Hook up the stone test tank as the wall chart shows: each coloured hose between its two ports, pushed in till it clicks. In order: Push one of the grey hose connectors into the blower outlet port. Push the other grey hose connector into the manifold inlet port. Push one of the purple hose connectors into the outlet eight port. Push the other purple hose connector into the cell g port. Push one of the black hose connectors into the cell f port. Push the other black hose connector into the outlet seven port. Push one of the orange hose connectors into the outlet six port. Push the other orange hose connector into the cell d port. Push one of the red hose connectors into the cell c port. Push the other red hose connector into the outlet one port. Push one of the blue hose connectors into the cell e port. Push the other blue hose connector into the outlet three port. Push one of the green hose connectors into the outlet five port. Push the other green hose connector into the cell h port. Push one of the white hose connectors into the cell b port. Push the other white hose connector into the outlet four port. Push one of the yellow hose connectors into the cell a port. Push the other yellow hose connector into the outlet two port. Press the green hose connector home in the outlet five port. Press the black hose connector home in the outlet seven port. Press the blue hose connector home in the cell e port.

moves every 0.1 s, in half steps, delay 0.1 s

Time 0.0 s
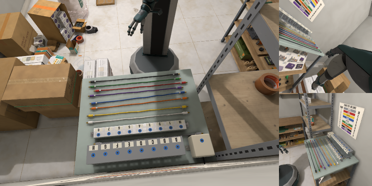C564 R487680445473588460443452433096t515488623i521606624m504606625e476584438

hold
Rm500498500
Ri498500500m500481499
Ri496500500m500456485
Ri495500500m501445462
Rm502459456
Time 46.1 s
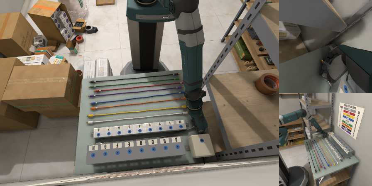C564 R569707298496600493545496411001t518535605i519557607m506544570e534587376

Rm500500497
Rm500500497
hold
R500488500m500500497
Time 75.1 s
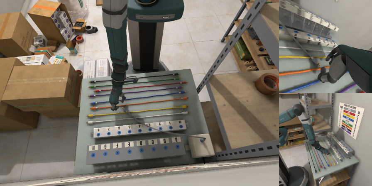C564 R466703327514598486446496416016t517525606i517569608m506543574e478568380

R515516487499502496500
R522508481496502495500
R524504481496502495500
R522502481497500497500
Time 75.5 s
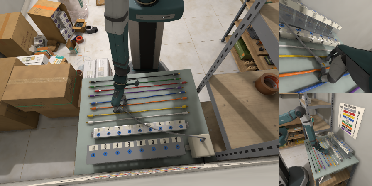C564 R469706325516597485445496416016t517525606i517569608m506543574e479571379

R518504482499498498500
R512502490t500499500
R505502496
Rt500499501
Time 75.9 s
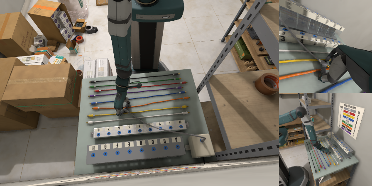C564 R472706321518597484446497416016t517525606i517569608m506543574e481572378

hold
hold
Rt501504501i501495500
hold
Ri500495500
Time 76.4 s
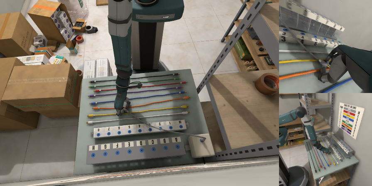C564 R472706321519597484446497416015t516526606i517568608m506543574e481572378

Rt501503500i500495500
Ri501495500
Rt500499500i501495500
Rt500501500i500498499
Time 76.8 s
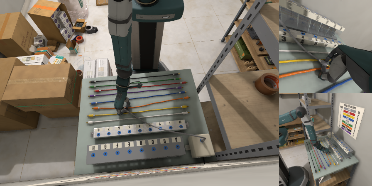C564 R473706321519597484446497416008t518529606i518561608m506543574e481572378

Rt500505498i500495497m500500498
Rt501510497i502491495m500500497
Rt501513495i502489494m500500497
Rt501512495i502489495m500500497
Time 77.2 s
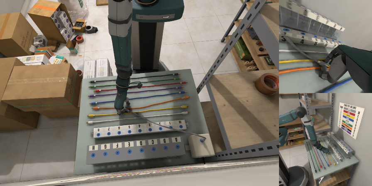C564 R473706321519597484446497416003t518532605i519557606m506543572e481572378

Rt501512495m500500497
Ri502489494m500500497
Rt500512494i502488493m500500497
Ri503487493m500500497
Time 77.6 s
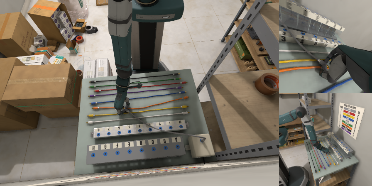C564 R472706321518597484446496416001t519534606i519557607m506544568e481572378

hold
Rt501512494m500500497
hold
R500492500
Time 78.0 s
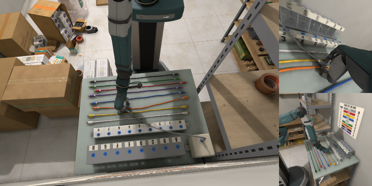C564 R472706321518597484446497416001t518534606i518556608m506544565e481572378

R499476498t500511495i502489494m500501499
R496474493501498502500t500510495
R493486483501494504500m500501499
R492508481501494504500i502490494
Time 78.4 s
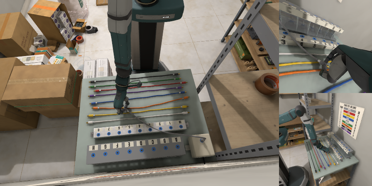C564 R472702320518597485447496415001t518534606i518556608m506544563e482569379

R497526488t501509495
R499528498t501509496
R500512500500500500500
Ri502490495
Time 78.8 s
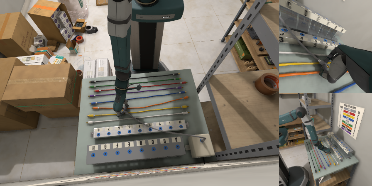C564 R471706318516598485449496414001t518534606i518556608m506545563e481573377

hold
Rt500509496
hold
Rt500506497i501494496m500500502
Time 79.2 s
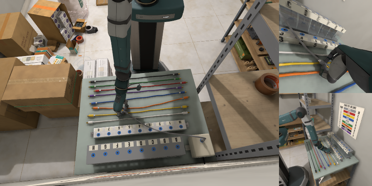C564 R471706318516598485449496414001t518534606i519556608m506545563e481573377

R498502501t500498500i500504498m500499506
R498500501t499493499i499512499m500499510
R500498500t499491501i499513500m500499509
R500486500t499490502m500500505
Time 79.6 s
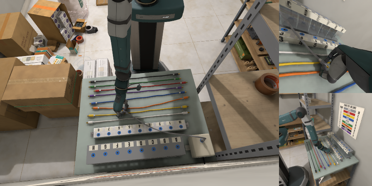C564 R471706318516598485449496414009t518530606i518564607m506543570e481573377

R501472502t499495501m500500502
R498460501i499501500
R500454500m500500501
R500466500
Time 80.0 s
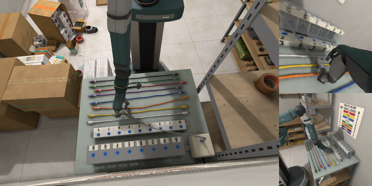C564 R471701318516598485449496414019t517523607i517570608m506543574e482568379

hold
hold
hold
hold
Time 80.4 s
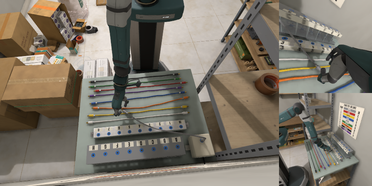C564 R471697318516598485449496414019t517523607i517570607m506543574e482564381

R509496495505486509500t501505500i501495500
R518492489508472519500
R521490486508468521500i501495500
R521492488508470519500i500498500
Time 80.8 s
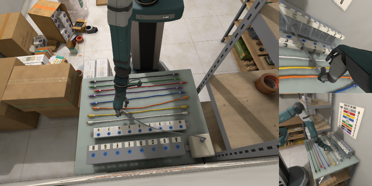C564 R472696317511599490458495410014t517527607i518567608m506543574e484564381

R514494492506480513500t500502499
Rt500499499i500498499
R502500499t500503498i501494498m500500498
Rt500501500i500499500m500500499
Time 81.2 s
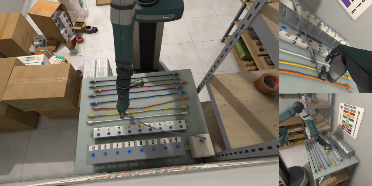C564 R475695316503600495472496404010t517529606i518564607m506543574e486563381

Rt500505499i500496499m500500498
Rt500499501i499503501m500500501
hold
hold
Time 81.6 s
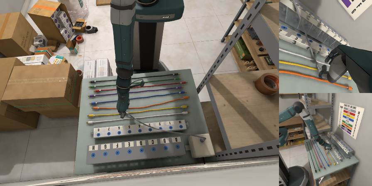C564 R475695316503600495472496404006t517532605i518561607m506543573e486563381

R501518502
R501534502
R500536500
R500530500
